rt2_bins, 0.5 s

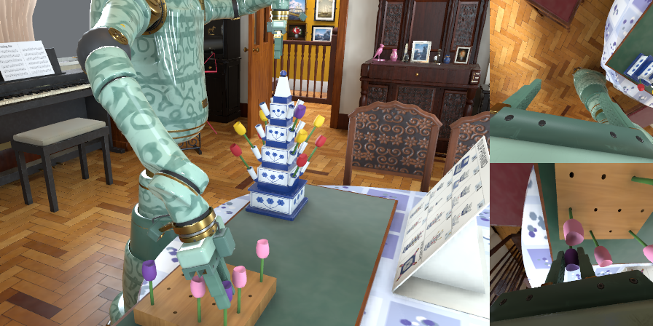R 350 -688 123, 34 -1 -94, 3 100 0, 24. L 346 340 422, 0 0 -100, 1 -100 0, 110. Base. Camera 469 -1248 568, -14 93 -34, 99 16 1

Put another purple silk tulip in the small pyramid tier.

0 144 136 189 127 129 129 210 128 128 128 128 128 128 0 128 128 128
